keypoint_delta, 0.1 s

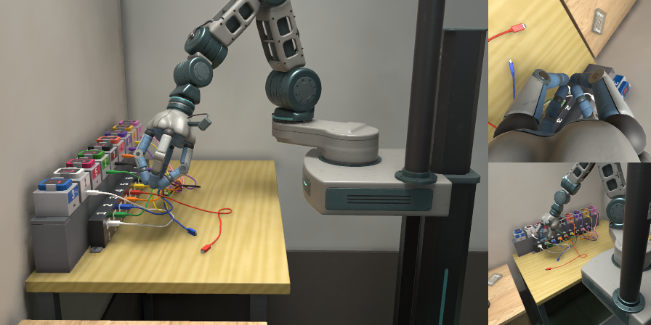R -194 335 1052, -29 81 -50, -95 -31 6, 11, tips 0 -15 157, 15 0 157, 0 15 157, -15 0 157. Base. Camera 479, 0 27 96, 100 0 0

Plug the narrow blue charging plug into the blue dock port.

R495506514536502497526503485t500500500i500500500m500500500r500500500 B500500500
